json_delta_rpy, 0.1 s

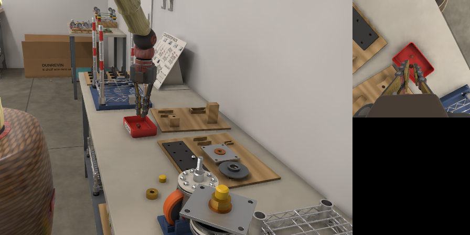R 462 482 87, -1 -2 -100, -91 42 0, 12. Base. Camera 338 -684 542, 20 90 -38, 98 -19 7

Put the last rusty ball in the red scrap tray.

{"arm": {"position": {"x": 0.0, "y": -0.1, "z": -12.5}, "grip": 0.07}}
